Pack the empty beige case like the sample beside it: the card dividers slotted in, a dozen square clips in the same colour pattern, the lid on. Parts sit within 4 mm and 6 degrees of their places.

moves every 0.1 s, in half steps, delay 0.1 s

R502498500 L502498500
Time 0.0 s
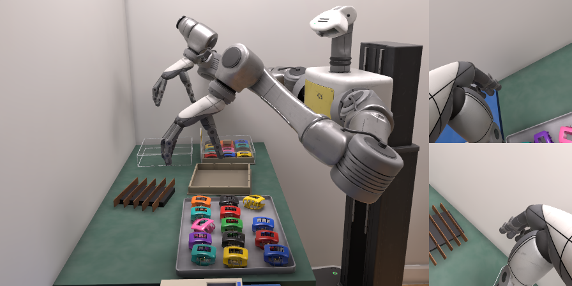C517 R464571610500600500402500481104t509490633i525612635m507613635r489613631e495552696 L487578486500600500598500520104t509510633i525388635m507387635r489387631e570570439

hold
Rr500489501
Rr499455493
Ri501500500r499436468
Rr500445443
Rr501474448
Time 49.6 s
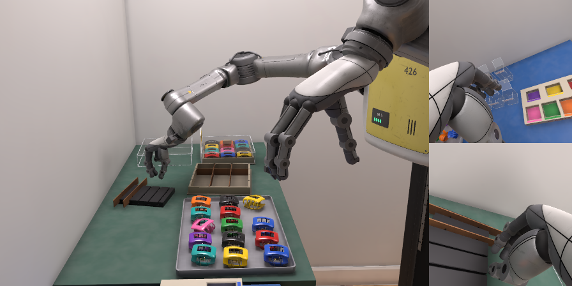C517 R447624576492600505412491546013t516536634i526565635m507565635r489543571e525546627 L534549392500600500594500535104t509510633i525388635m507387635r489387631e625541359

R445500469498466502500
R469498482498482502500
R489498492498492502500
R498498498
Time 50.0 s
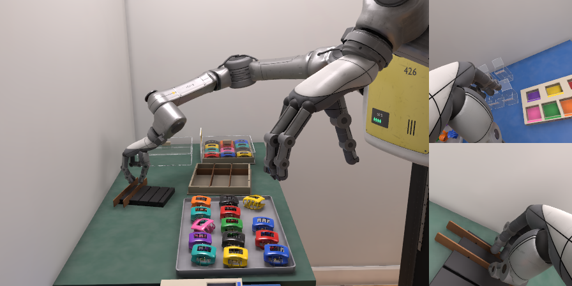C517 R434625568493600502403493522013t516536634i526565635m507565635r489543572e521548621 L534549392500600500594500535104t509510633i525388635m507387635r489387631e625541359

hold
R502498500500500502500
R502498500
hold
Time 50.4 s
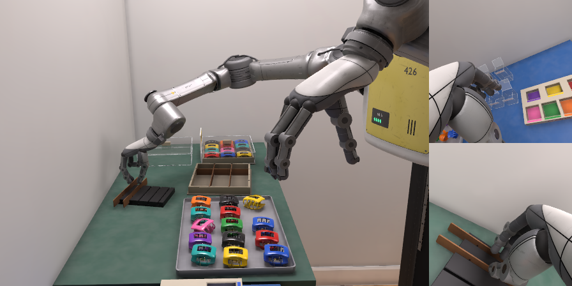C517 R433625568492600501402492520013t516536634i526565635m507565635r489543571e521548621 L534549392500600500594500535104t509510633i525388635m507387635r489387631e625541359

hold
R502506500
R502514500
R502526500
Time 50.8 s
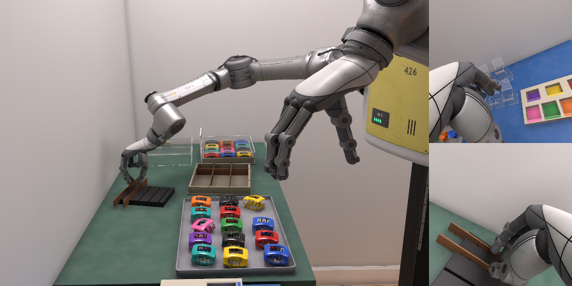C517 R433626568492600501402492520013t516536634i526565635m507565635r489543571e521548621 L534549392500600500594500535104t509510633i525388635m507387635r489387631e625541359

R502534500500502500500
R502528500
R502514500
R502504500
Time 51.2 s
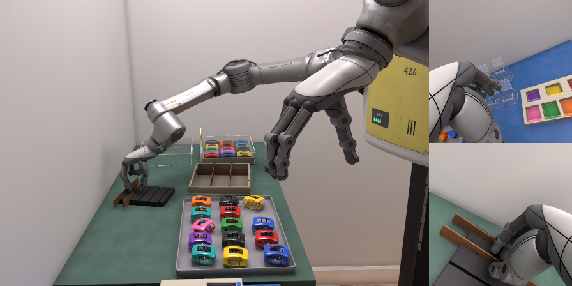C517 R433632568492600501403492521013t516536634i526565635m507565635r489543572e520552620 L534549392500600500594500535104t509510633i525388635m507387635r489387631e625541359

Rt500502500i500499500m500499500
Rt501505500i500496500m500496500
hold
Rt501505500i500495500m500496500
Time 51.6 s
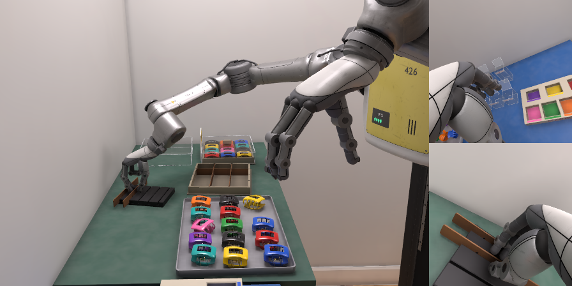C517 R433632568492600501403492521008t517539634i526563635m507563635r489543572e520552620 L534549392500600500594500535104t509510633i525388635m507387635r489387631e625541359

Rt501504500i500495500m500496500
Rt501504500i500495500m500496500
Rt501504500i500495500m500496500
Rt500501500i499499500m500500499
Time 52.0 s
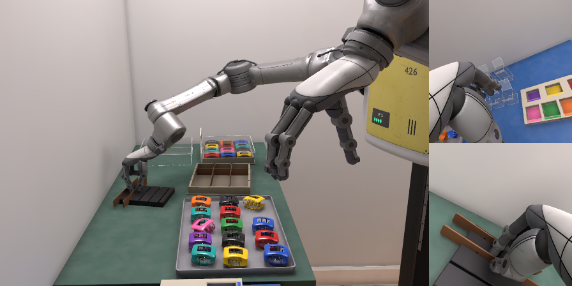C517 R433632568492600501403492521000t517542635i526558636m507559635r489543572e520552620 L534549392500600500594500535104t509510633i525388635m507387635r489387631e625541359

Rt501508497i499497498m500498498r500500499
Rt501514494i498494497m499495497r500500497
Rt502518493i498492497m499493497
Rt501516494i498492497r500500497
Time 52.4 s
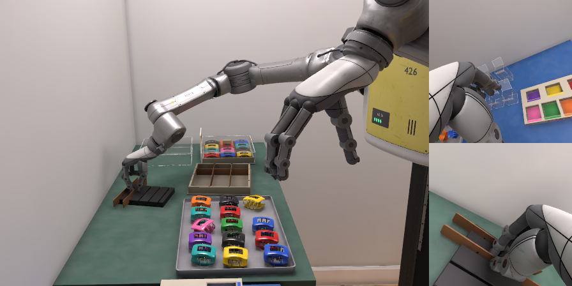C517 R433632568492600501403492521000t517544634i526558635m507558634r489543570e520552620 L534549392500600500594500535104t509510633i525388635m507387635r489387631e625541359

R502498500t501515494r500500497
R502492500t501515494r500500497
R502480500t501515494r500500497
R502466500t501515494r500501497
R502456500t501515494r500501497
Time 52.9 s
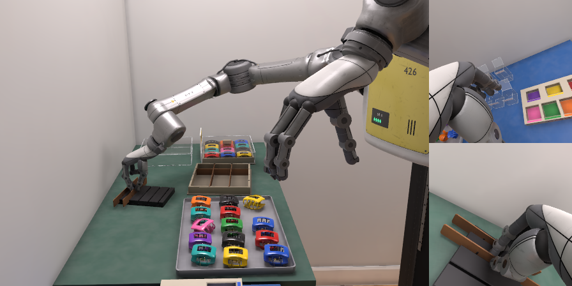C517 R433631568492600501403492521000t517544634i526557635m506558634r489543566e521551620 L534549392500600500594500535104t509510633i525388635m507387635r489387631e625541359

R506454501t501515494r500501497
R515466507500508500500t501515494r500501497
R530480512500518500500t501515494
R559490522500534500500t500515494r500501499
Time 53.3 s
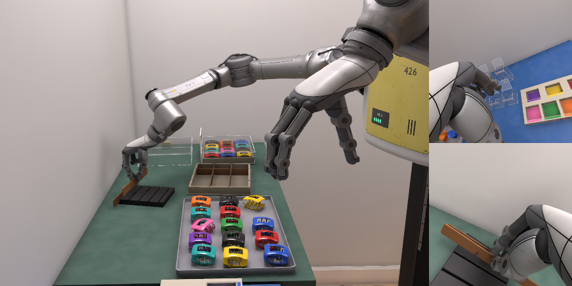C517 R434622569492600502403492523000t517544634i526557635m506557634r489545562e521547622 L534549392500600500594500535104t509510633i525388635m507387635r489387631e625541359

R583496535500548500500t500515494r500502499
R600498542500558498500t500515495
R606498543500564498500t500515495
R610500544500566498500t500515495
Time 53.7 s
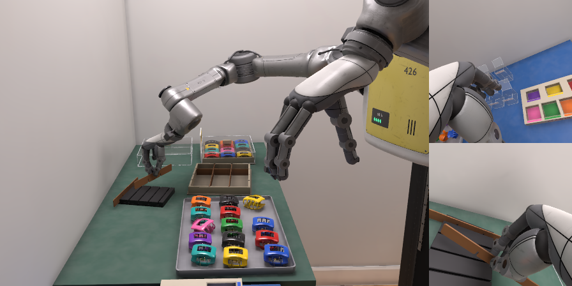C517 R450621575492600503416492554000t517544634i526557635m506557634r489547560e525544627 L534549392500600500594500535104t509510633i525388635m507387635r489387631e625541359

R609502546503566496500t500515494
R609502546503564496500t500515494
R609502546500564498500t500515494
R609504546500566498500t500515494
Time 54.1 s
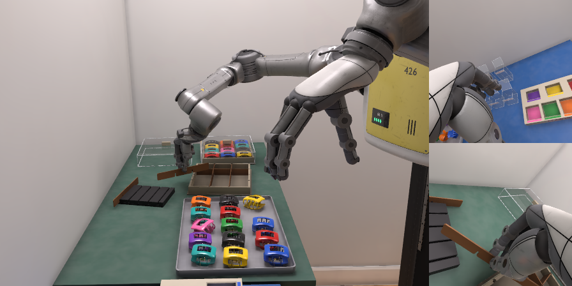C517 R474621585495600506451492587000t517544634i526557635m506557634r489547560e529544631 L534549392500600500594500535104t509510633i525388635m507387635r489387631e625541359

R606506543501564496500t500515494e509488508
R588506538501554496500t500515494e507478507
R570506528501542496500t499515494e508486510
R545506519501526496500t499515494m500495498e507502505
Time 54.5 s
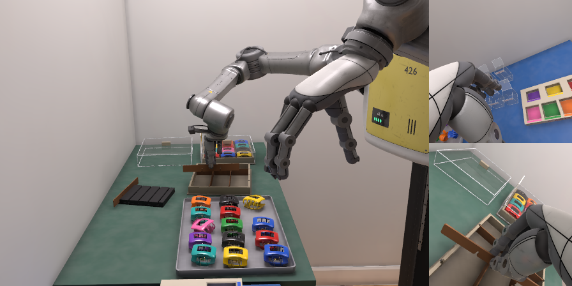C517 R495622594498600507494493600000t517544634i526557635m506557634r489547560e533542635 L534549392500600500594500535104t509510633i525388635m507387635r489387631e625541359

R523502509500514498500t499515494e502506500
R509500504t499515494
R504500501500502498500t499515494m500494497
Rt499515494
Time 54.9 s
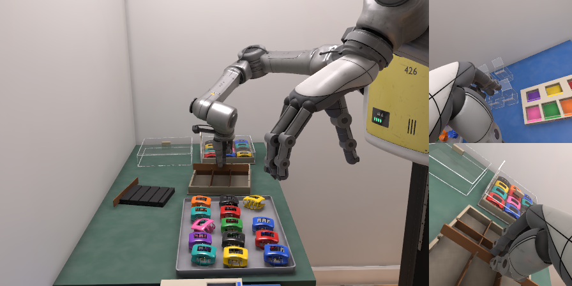C517 R502623597500600508507492599000t517544634i526557635m507558635r489547560e534541636 L534549392500600500594500535104t509510633i525388635m507387635r489387631e625541359

Rt499515494
Rt499515494
R502502500t499515494
R502506500500500498500t499515494e491498492
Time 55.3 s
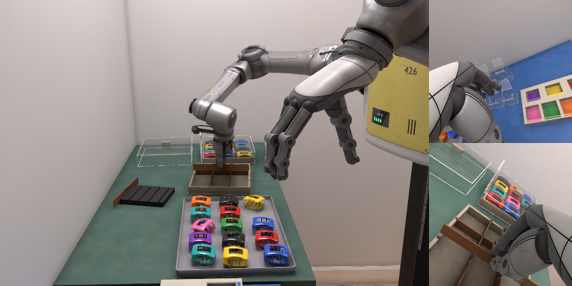C517 R502623597500600508507492599000t517544634i526557635m507558634r489547560e534542636 L534549392500600500594500535104t509510633i525388635m507387635r489387631e625541359

R502514498t499515494e489500492
R502520498500500498500t499515495e488508487
R502522500t499515495e490514488
R502522500t499515494e495514495
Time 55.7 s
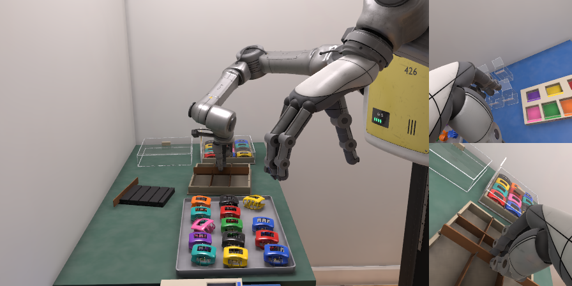C517 R502627597502600508507491599000t517544634i526557635m507558634r489547560e532542635 L534549392500600500594500535104t509510633i525388635m507387635r489387631e625541359

R502522500t499515494e495512495
R502520500t499515494e494516491
R502514500t499515494
R502508500t499515494
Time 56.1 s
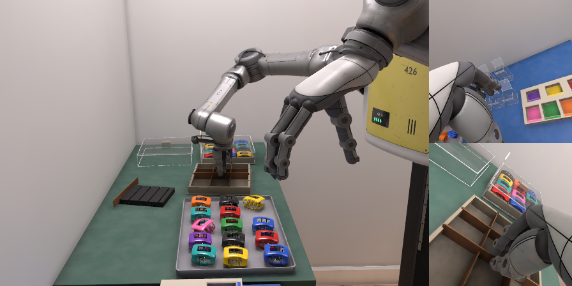C517 R502632597502600508507491599000t517544634i526557635m507558634r489547560e532545634 L534549392500600500594500535104t509510633i525388635m507387635r489387631e625541359

Rt498515494
Rt498515495
Rt498515495
Rt498515495
Rt499511496i498494498m499496499
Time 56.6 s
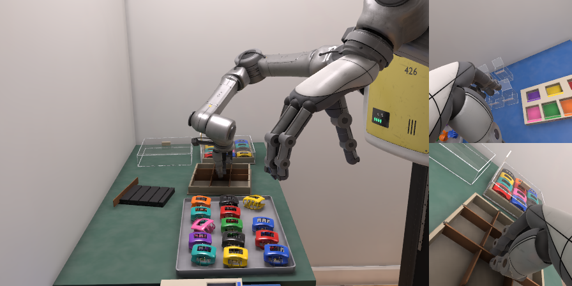C517 R502633597502600508507491599000t517544634i526557635m507558634r489547560e532545634 L534549392500600500594500535104t509510633i525388635m507387635r489387631e625541359

Rt499504498i499498499m500499499
Rt500499500i500501500m500500499
Rm500501500
Rt500499500i500501500m500501500
Ri500501500m500501500
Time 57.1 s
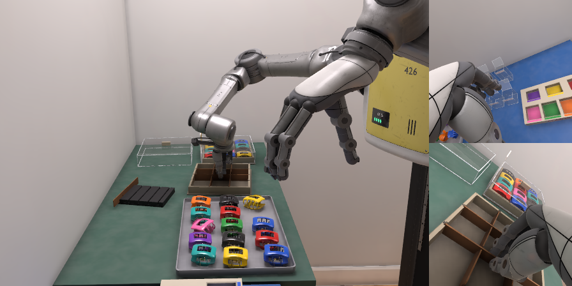C517 R502633597502600508507491599000t517542634i526559635m507559634r489547560e532545634 L534549392500600500594500535104t509510633i525388635m507387635r489387631e625541359

Rt500497500i500503500m500503500
Rt499496500i500504500m500504500
Rm500503500r500499501
Rr500498505
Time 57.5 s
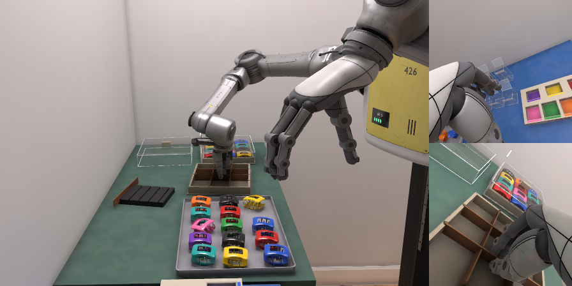C517 R502633597502600508507491599005t517540634i526561635m507562634r489547560e532545634 L534549392500600500594500535104t509510633i525388635m507387635r489387631e625541359

Ri500501500m500501501r500497507
R502496500r500497507
R502492500r500499506
R502480500r500500504
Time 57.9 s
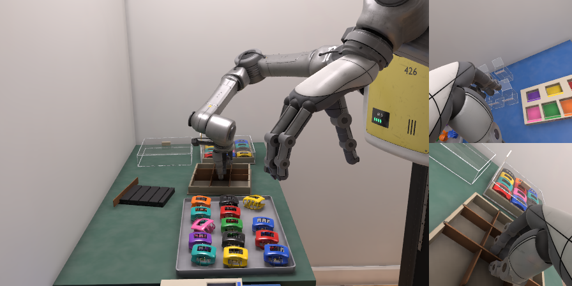C517 R502633597502600508507491599009t516538634i526563635m507564635r489544567e532545634 L534549392500600500594500535104t509510633i525388635m507387635r489387631e625541359

R502470500t500498500i500502500m500501500r500500503
R502464498
R498460498
R485468495500492500500
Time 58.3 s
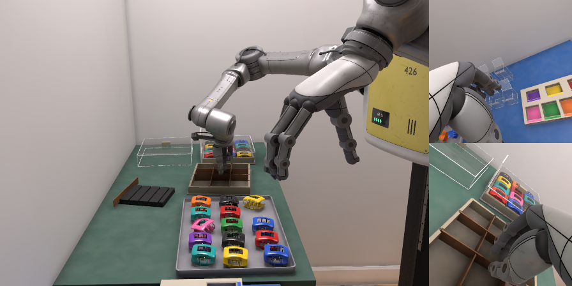C517 R502627597502600508507492599012t516537634i526565635m507564635r489543571e532542635 L534549392500600500594500535104t509510633i525388635m507387635r489387631e625541359

R470482488500482500500
R439494478500466500500
R410498468500452502500
R394498461500442502500
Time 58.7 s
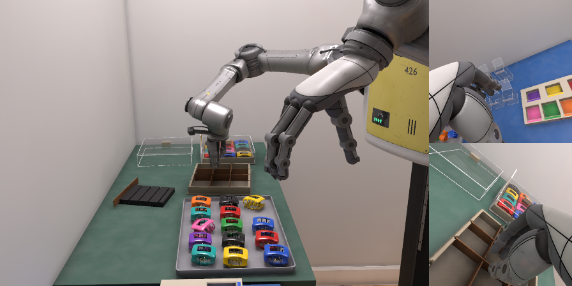C517 R494623594501600508493492599013t516536634i526565635m507565635r489543571e530540633 L534549392500600500594500535104t509510633i525388635m507387635r489387631e625541359

R386498457500436502500
R384496459499434504500
R384496459499434504500
R384498459497434504500
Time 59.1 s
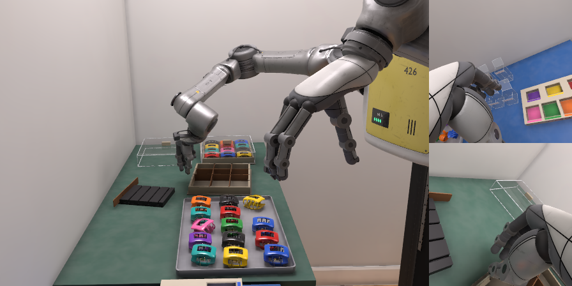C517 R469623585498600508449492586013t516536634i526565635m507565635r489543571e525540627 L534549392500600500594500535104t509510633i525388635m507387635r489387631e625541359

R382500458497434504500
R382502458497434504500
R388502460497438504500
R403502467497446504500
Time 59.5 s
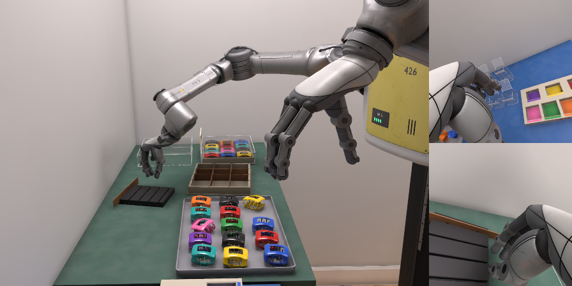C517 R443624576495600505415493552013t516536634i526565635m507565635r489543571e521541622 L534549392500600500594500535104t509510633i525388635m507387635r489387631e625541359

R425500475497458504500
R454500485497474506500
R479498494499486506500
R494498497
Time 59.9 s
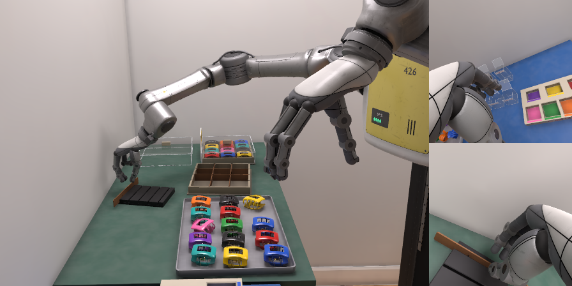C517 R426624570493600502403493523013t516536634i526565635m507565635r489543571e517544617 L534549392500600500594500535104t509510633i525388635m507387635r489387631e625541359

hold
R502500500498500500500
hold
R502498500
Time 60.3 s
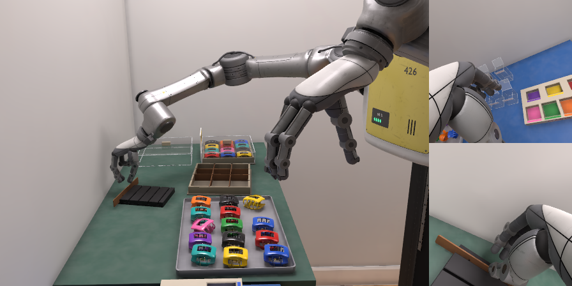C517 R425625570492600502402492520013t516536634i526565635m507565635r489543571e517544616 L534549392500600500594500535104t509510633i525388635m507387635r489387631e625541359

hold
R502504500
R502514500
R502526498
R502534500
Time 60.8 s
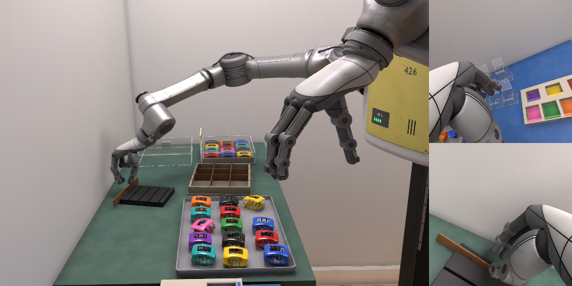C517 R425626570492600501402492521013t516536634i526565635m507565635r489543571e517545616 L534549392500600500594500535104t509510633i525388635m507387635r489387631e625541359

R502528500
R502516500
R502504500
hold
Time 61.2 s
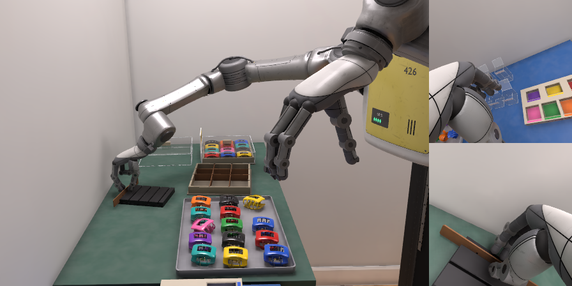C517 R425632569492600501402492521013t516536634i526565635m507565635r489543571e516548615 L534549392500600500594500535104t509510633i525388635m507387635r489387631e625541359

R502502500t500501500i500498500m500498500
Rt501504500i500495500m500495500
Ri500495500m500495500
Rt501504500i500495500m500494500
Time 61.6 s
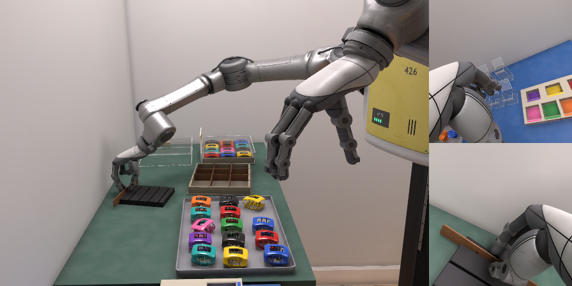C517 R425632569492600501402492521010t516537634i526564636m507563636r489543571e516549615 L534549392500600500594500535104t509510633i525388635m507387635r489387631e625541359

Rt501504500i500495500m500494500
Rt501504500i500495500
Rt501504500i500496500
Rt500503499i499498499m499497498
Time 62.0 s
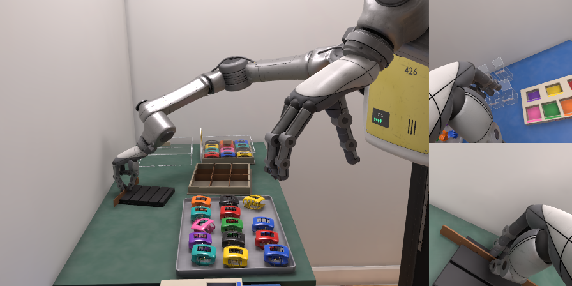C517 R425632569492600501402492521000t517541635i526557636m507557636r489543571e516549615 L534549392500600500594500535104t509510633i525388635m507387635r489387631e625541359

Rt501510497i499496498m499494497r500500498
Rt502516494i498493497m499492496r500500497
Rt502517493i498493497m499492496r500500497
Rt502517493i498492497m499491495r500500497
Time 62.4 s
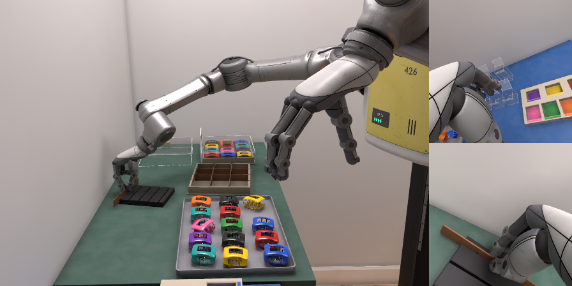C517 R425632569492600501402492521000t517542634i526556635m507556636r489543570e516549615 L534549392500600500594500535104t509510633i525388635m507387635r489387631e625541359

R502498500t501516494r500500497
R502492500t501516494r500500497
R502480500t501516494r500500497
R502466500t501517494r500501497
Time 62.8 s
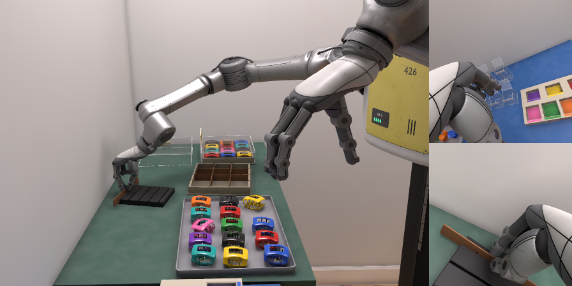C517 R425632569493600501402492521000t517542634i526555635m506555635r489543566e516548615 L534549392500600500594500535104t509510633i525388635m507387635r489387631e625541359

R504456501t501517494r500501497
R506454501500502500500t501517494m500492496r500501497
R516464503500508500500t501517494r500501498
R534480505500518500500t501517494
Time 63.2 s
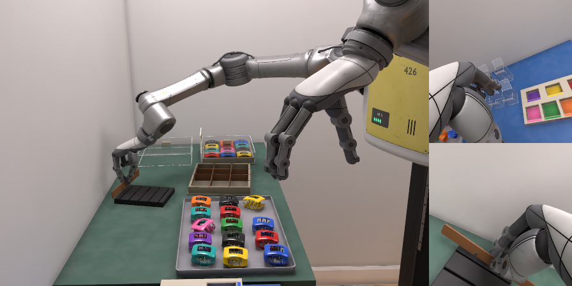C517 R425624570492600501403492521000t517542634i526556635m507555635r489544562e517544617 L534549392500600500594500535104t509510633i525388635m507387635r489387631e625541359

R563492510500534500500t501516494r500502499
R593496516500548500500t501516494
R610498520500558498500t501516494
R618498521500564498500t501517494
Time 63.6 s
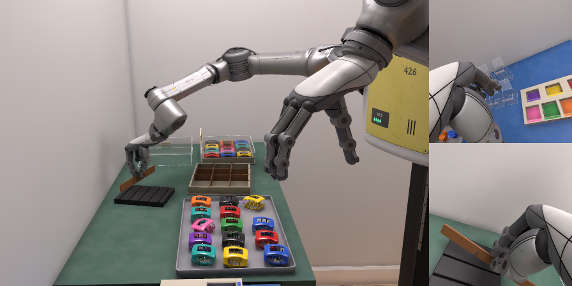C517 R438621572492600503410492543000t517542634i526556635m508555635r489546561e520541621 L534549392500600500594500535104t509510633i525388635m507387635r489387631e625541359

R620500522502566498500t501517494
R620500522503566496500t500516494
R620502522501566496500t500516494
R620504522501566496500t500516494
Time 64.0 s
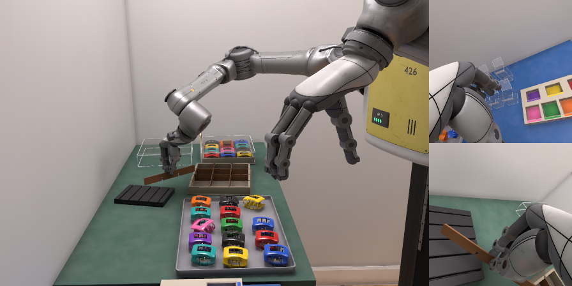C517 R464621577494600506441492580000t517542634i526556635m508555635r489547560e522541624 L534549392500600500594500535104t509510633i525388635m507387635r489387631e625541359

R620506522501564496500t500517494e502508502
R614506520501562496500t500517494e496488497
R596506519501554496500t500517494e495480495
R577506515501542496500t500517494e495480495
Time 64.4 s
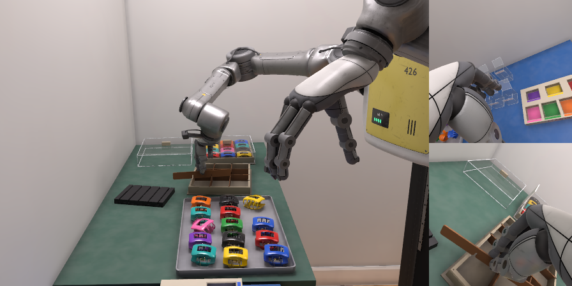C517 R489622581497600507484493599000t517542634i526556635m508555635r489547560e523541625 L534549392500600500594500535104t509510633i525388635m507387635r489387631e625541359

R551504510500526498500t500517494e495486493
R526502505500514498500t500517494e496494497
R510500502t500517494e497500495
R504500501500502498500t500517494e495498495
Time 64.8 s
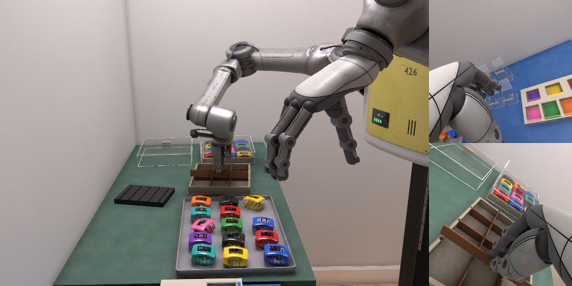C517 R501623584499600508506492600000t517542634i526556635m508555635r489547560e523538625 L534549392500600500594500535104t509510633i525388635m507387635r489387631e625541359

Rt500517494i498493497e496500497
Rt500517493
Rt500517493
Rt500516494
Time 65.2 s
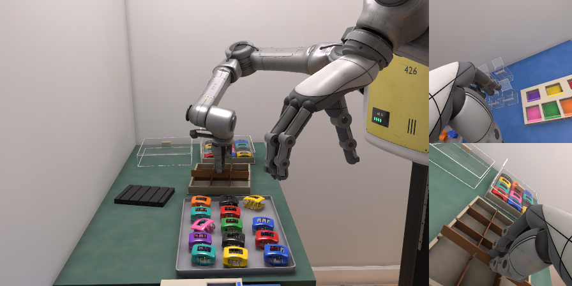C517 R501623584500600508507492599000t517543634i526556635m508555635r489547560e523537625 L534549392500600500594500535104t509510633i525388635m507387635r489387631e625541359

Rt500516494i498492497
R502500500500500498500t500516494
R502506502498496498500t500516494
R502514502498496498500t500516494
